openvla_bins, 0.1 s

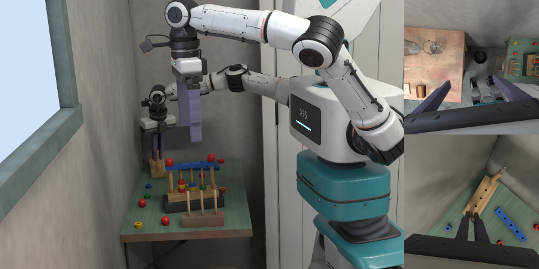R -173 85 2080, -5 89 45, 85 -20 49, 13. L -27 -14 1233, 6 96 28, -21 -27 94, 128. Base. Camera 750, -6 -96 -28

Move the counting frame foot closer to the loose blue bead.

131 126 120 129 130 129 1 128 128 128 128 128 128 255 128 128 128
